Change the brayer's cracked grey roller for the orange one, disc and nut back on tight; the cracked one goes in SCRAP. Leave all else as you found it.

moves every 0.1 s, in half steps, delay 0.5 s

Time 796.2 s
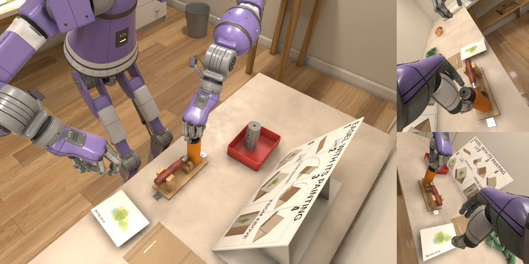C547 R444641354500600500600500501051t515514624i524580625m507580625r490540566e365620391 L499660400501600500539499592023t515479624i515427625m506457572r490460564e541590486

L500500497498396499500e460518439
L498500499500390500500
L500500500501390498500e439520427
L500500500501390498500
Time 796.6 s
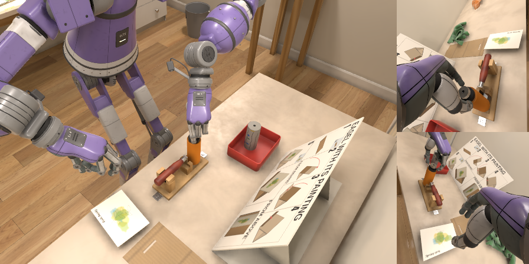C547 R444641355500600500600500501051t515514624i524580625m507580625r490540566e365620391 L499660400500600501490499600023t515479624i515427625m506457574r490460566e540590484

L500500500501390498500t500495500i500504500
L500500500503392500500
L499502502503398500500t500495500
L497502503501420498500t500496500i500504500e446514465
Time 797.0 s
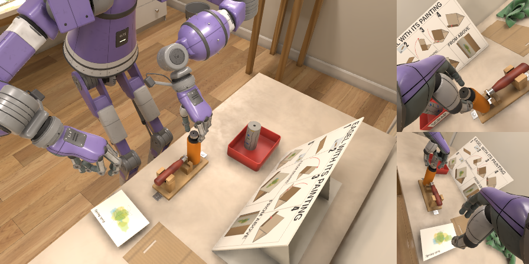C547 R444641354500600500600500501051t515514624i524580625m507580625r490540566e365620391 L499660400499600500419500559023t515479624i515427625m506457574r490460566e529595469

L499500502500442500500t500496500i500504500e461492475
L500498500500466500500t500496500i500504500
L500500500500482500500t500496500i500504500e488490492
Lt500496500i500504500
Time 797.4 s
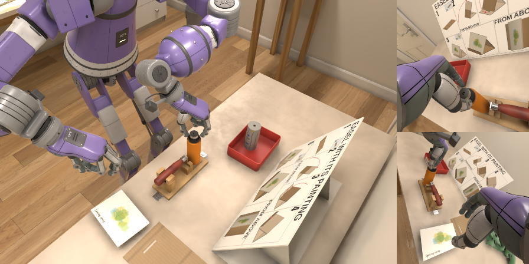C547 R444641354500600500600500501051t515514624i524580625m507580625r490540566e365620391 L499660400499600500400499493017t515475624i515430625m506457574r490460566e518601460

Lt500499500i500501500
Lt500494498i500505498m500500499r500500499
Lt501489497i501510497m500500497r500500497
L500500500500506500500t501487496i502512497
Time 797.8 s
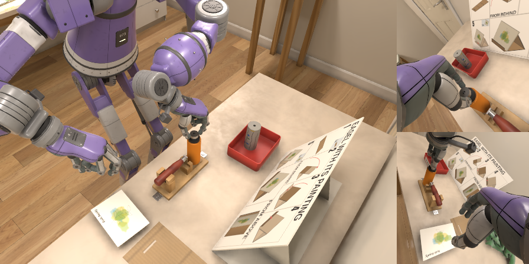C547 R444641354500600500600500501051t515514624i524580625m507580625r490540566e365620391 L499660400500600500410500456011t515471625i515434625m506457574r490460566e509602454

L500500500500520500500m500500497r500500497
L503500500500542500500t501487496m500500497r500500497
L502500501500572500500i501512497m500500497
L500500500500592500500m500500497r500500497e560490541
L500500500500600500500
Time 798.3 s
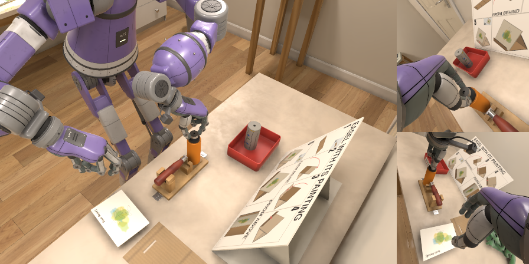C547 R444641354500600500600500501051t515514624i524580625m507580625r490540566e365620391 L499660400500600500410500455009t515470624i515435625m506457573r490460565e509601454

L500500500500602500500t500489497i502513496m500500497r500499497
L500500500502604501500
L499502502502604501500m500500497r500499498e562476566
L499500502499602502500
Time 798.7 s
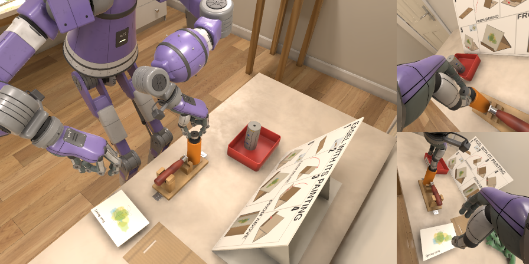C547 R444641354500600500600500501051t515514624i524580625m507580625r490540566e365620391 L499660400500600500401500484008t516469624i516435625m506456569r490460561e515599457

L500500500499602502500m500499498r500499498e551480567
L500502500502604501500
L500502500502600501500e526476543
L501500498500586503500
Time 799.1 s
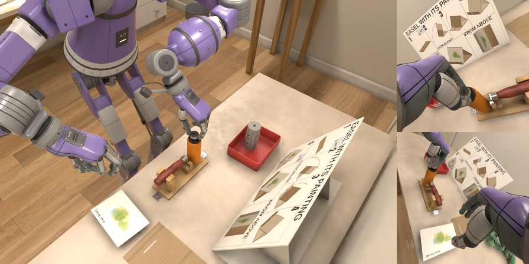C547 R444641354500600500600500501051t515514624i524580625m507580625r490540566e365620391 L499660400500600500417500555008t516469624i515435625m506456566r490459558e528596468

L501502498500574503500
L501502498499570502500
L501500498499568502500
L500500497500566500500e500552500
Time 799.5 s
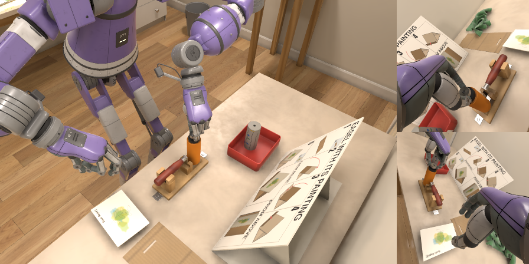C547 R444641355500600500600500501051t515514624i524580625m507580625r490540566e365620391 L499660400501600501476499597009t516469624i515435625m506456563r490458556e538592481

L498500499500572500500e492582494
L500500500500584500500
L500500500500588500500t500492498i501507498r500499500
L497500500499570502500t500498500i500502500r500499500
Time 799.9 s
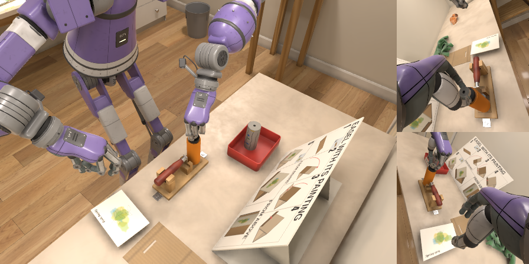C547 R444641354500600500600500501051t515514624i524580625m507580625r490540566e365620391 L499660400500600501534499594009t516469624i515436625m506455563r490458556e541588485

L497500500499544502500t500501500i500499500r500501500
L500500500498516499500t500501500i500499500r500501500
L500500500500490497500t499502500i500498500
L500502500501466498500t499502500i500497500
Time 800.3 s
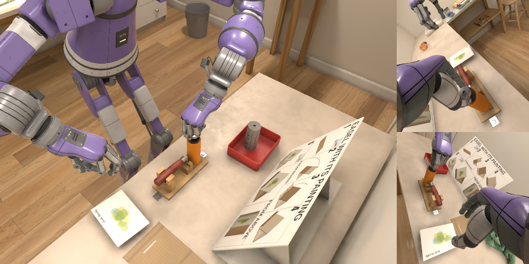C547 R444641355500600500600500501051t515514624i524580625m507580625r490540566e365620391 L499660400500600501582500557009t516470624i515436625m506455563r490458556e537603480

L502502501500448500500t499508500i500494500m500501503r500501502
L503500500500432500500m500500506r500501505e530464539
L501498498498424499500t500505500m500501507r500501505
L500500500500422500500m500500506r500501506
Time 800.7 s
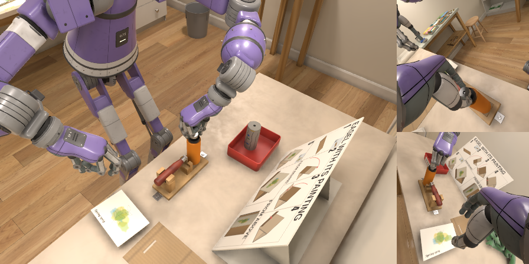C547 R444641354500600500600500501051t515514624i524580625m507580625r490540566e365620391 L499660400499600500594501534012t516472625i515434625m506455563r490458556e534605477

L499500502499428502500m500500505r500501506e506438508
L499500502500432500500
L499500502502430501500
L499502502502420501500m500500501
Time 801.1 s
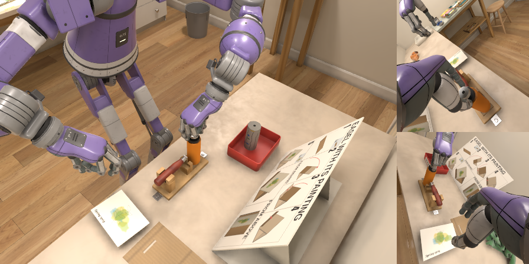C547 R444641355500600500600500501051t515514624i524580625m507580625r490540566e365620391 L499660400500600501572499570022t515479625i515428625m506456567r490459559e540598485

L500498497499414502500
L500498497498406499500e477518459
L500500497498396499500
L500498497498394499500e452516433
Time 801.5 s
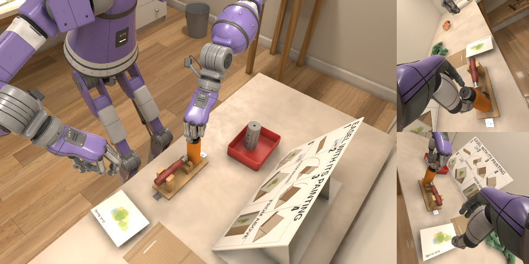C547 R444641354500600500600500501051t515514624i524580625m507580625r490540566e365620391 L499660400501600500534500594023t515479625i515428625m506456573r490460565e541589486

L501498498500392500500
L500500500501390498500e435522429
L500502500503390500500t500497500i500501500
L498500499503390500500t500494500i500504500
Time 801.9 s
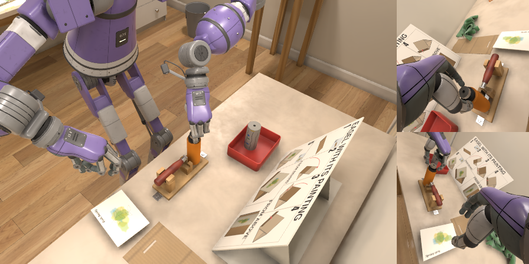C547 R444641355500600500600500501051t515514624i524580625m507580625r490540566e365620391 L499660400499600501473499596022t515479625i515428625m506456574r490460566e538592481

L499502502503390500500t500494500
L497502503501406498500t500494500i500504500
L497502503501428498500t500495500i500505500e452504470
L499500502500456500500t500495500
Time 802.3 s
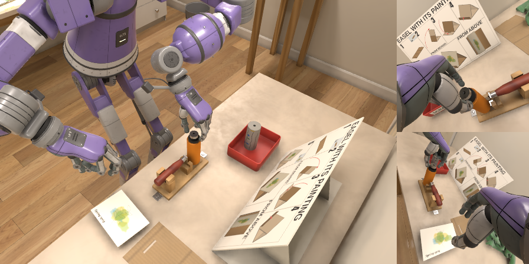C547 R444641355500600500600500501051t515514624i524580625m507580625r490540566e365620391 L499660400499600499414500550022t515479625i515428625m506456574r490460566e528596468

L500498500500474500500t500500499i500505500e483486489
L500500500500488500500t500498499i500501500
Lt500493498i500505499
Lt501488497i501508497m500500497r500500498
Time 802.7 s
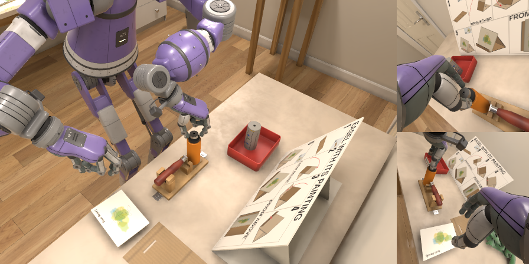C547 R444641354500600500600500501051t515514624i524580625m507580625r490540566e365620391 L499660400500600500403500477015t515473625i515431625m506456574r490460566e513604457

Lt501485496i501512496r500500497
Lm500500497
L500500500500512500500m500500497r500500497
L502500501500530500500i502511497m500500497r500500497
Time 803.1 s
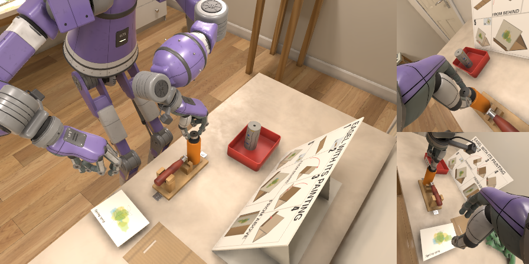C547 R444641354500600500600500501051t515514624i524580625m507580625r490540566e365620391 L499660400500600500411500455011t515472624i515435626m506456574r490460566e509602454

L503500500500558500500m500500497
L502500501502584501500t501487497m500500497r500500497
L500500500500598500500e563488543
L500500500500604500500t501488497i502512497m500500497r500499497
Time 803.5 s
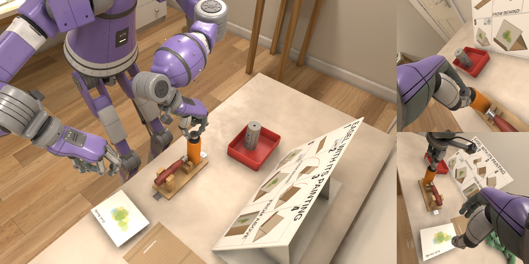C547 R444641354500600500600500501051t515514624i524580625m507580625r490540566e365620391 L499660400500600500409500458009t515469624i515435625m507456570r490460563e510601454

L500500500500604500500
L500500500500602500500m500500497e562474560
L499502502500600500500m500499498r500499499
L499502502502600501500e552480568
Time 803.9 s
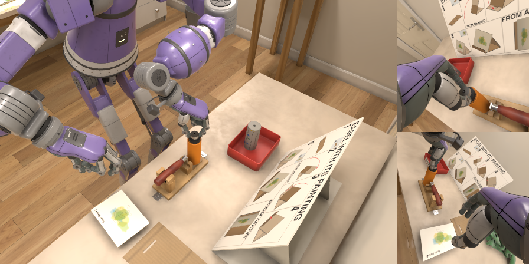C547 R444641354500600500600500501051t515514624i524580625m507580625r490540566e365620391 L499660400500600500400500502009t516469624i515435625m507456567r490460559e516599458

L500500500500602503500
L500502500500602503500r499499499e534480555
L500502500500594503500
L498502499499580502500
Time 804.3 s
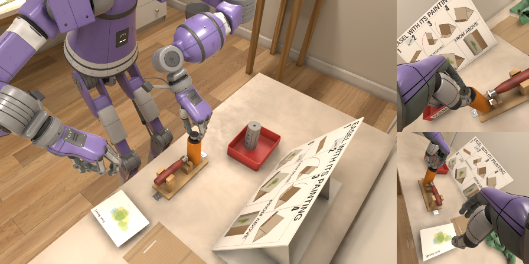C547 R444641355500600500600500501051t515514624i524580625m507580625r490540566e365620391 L499660400501600500435500576008t516469624i516435625m507456563r490459557e533594474

L500502497499572502500
L501500498500568500500
L501500496500568500500
L500500497500568500500e497570497
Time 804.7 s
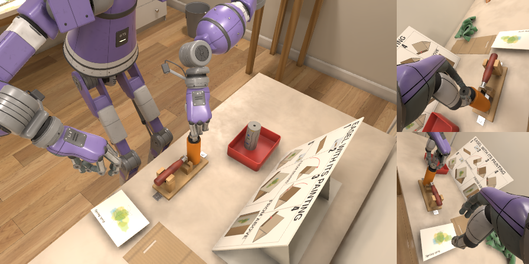C547 R444641355500600500600500501051t515514624i524580625m507580625r490540566e365620391 L499660401500600501502499600009t516469624i516435625m507455563r489458556e540590485

L498500499500578500500e488588487
L499502502500588500500t500489497i501511497r500499500
L499502502499580502500t500495499i501505499
L499500502499558502500t500501500i501500500r500501500
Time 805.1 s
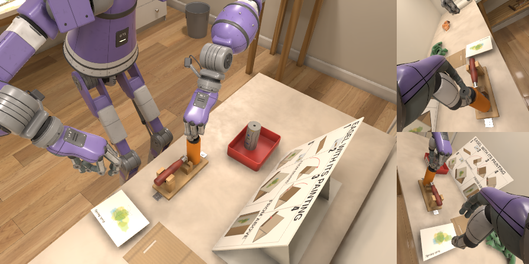C547 R444641354500600500600500501051t515514624i524580625m507580625r490540566e365620391 L499660400500600500550500587009t516469624i516435625m507455563r489457556e540590485

L500500500500528500500t500501500i500499500r500501500
L500500500501502498500t500502500i500499500
L500502500501476498500t500502500i500498500
L500502500500456500500t500504500i500496500e524486531
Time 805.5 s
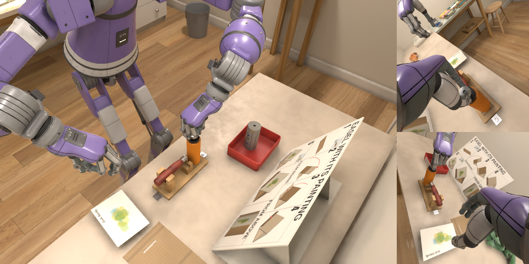C547 R444641355500600500600500501051t515514624i524580625m507580625r490540566e365620391 L499660400500600500586500550009t516469624i515435625m507455563r489457556e538603482

L502500501498440499500t500508500i500494500m500501505r500501504
L502498501500428497500t499507500m500502507r501502506e527454536
L500500500500422500500m500501509r501502507
L500500500499424502500r500501506e511440515
